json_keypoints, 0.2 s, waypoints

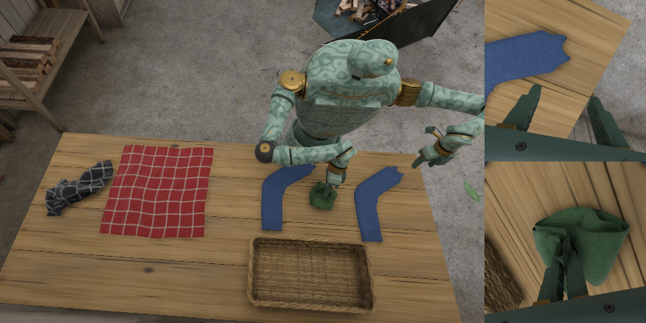R 526 -67 834, 42 -10 -90, -88 20 -43, 6. L 414 310 922, 1 0 -100, -16 99 0, 60. Base. Camera 982 -398 1900, -48 -2 -88, -7 100 1
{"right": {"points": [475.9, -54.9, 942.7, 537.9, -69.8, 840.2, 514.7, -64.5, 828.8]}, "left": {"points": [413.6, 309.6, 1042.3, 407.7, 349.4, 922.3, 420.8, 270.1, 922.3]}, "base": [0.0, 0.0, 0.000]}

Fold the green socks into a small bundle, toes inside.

{"right": {"points": [469.0, -52.9, 934.1, 529.2, -67.8, 830.7, 507.8, -62.7, 820.3]}, "left": {"points": [413.6, 309.7, 1042.3, 407.7, 349.5, 922.3, 420.8, 270.2, 922.3]}, "base": [-0.1, 0.0, 0.000]}
